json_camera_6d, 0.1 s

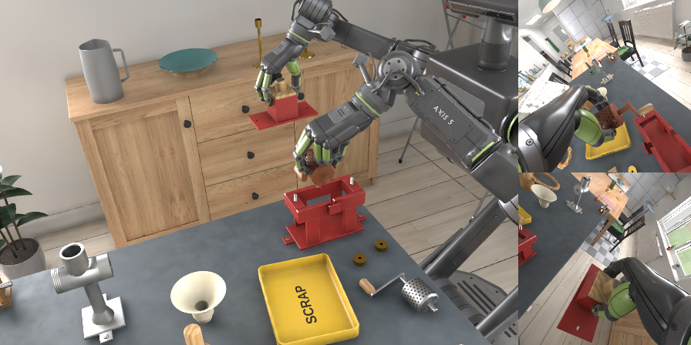R 54 -187 1249, 8 82 57, -93 26 -24, 52, tips 15 12 124, 24 79 126, 6 79 126, -10 42 56, -22 41 51. L 114 -16 962, -10 79 61, 95 -10 29, 41, tips 15 -18 124, 24 -75 126, 6 -75 125, -10 -43 56, -22 -42 51. Base. Camera 779, -8 -82 -56
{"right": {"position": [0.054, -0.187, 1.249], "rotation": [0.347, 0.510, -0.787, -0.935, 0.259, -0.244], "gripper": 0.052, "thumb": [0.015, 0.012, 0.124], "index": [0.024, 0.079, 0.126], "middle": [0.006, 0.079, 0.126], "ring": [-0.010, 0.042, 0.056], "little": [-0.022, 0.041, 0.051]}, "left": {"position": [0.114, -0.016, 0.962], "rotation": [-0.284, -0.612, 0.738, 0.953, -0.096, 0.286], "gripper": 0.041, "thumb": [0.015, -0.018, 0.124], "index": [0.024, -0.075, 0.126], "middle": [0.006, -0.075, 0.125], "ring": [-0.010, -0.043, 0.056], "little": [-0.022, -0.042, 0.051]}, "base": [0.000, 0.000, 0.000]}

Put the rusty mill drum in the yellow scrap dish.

{"right": {"position": [0.054, -0.188, 1.248], "rotation": [0.346, 0.511, -0.787, -0.935, 0.258, -0.244], "gripper": 0.038, "thumb": [0.017, 0.042, 0.118], "index": [0.023, 0.063, 0.123], "middle": [0.006, 0.064, 0.122], "ring": [-0.011, 0.043, 0.056], "little": [-0.022, 0.042, 0.051]}, "left": {"position": [0.105, 0.023, 0.929], "rotation": [-0.229, -0.672, 0.704, 0.947, 0.012, 0.320], "gripper": 0.027, "thumb": [0.017, -0.045, 0.117], "index": [0.023, -0.063, 0.123], "middle": [0.005, -0.061, 0.121], "ring": [-0.010, -0.043, 0.056], "little": [-0.022, -0.042, 0.051]}, "base": [0.000, 0.000, 0.000]}
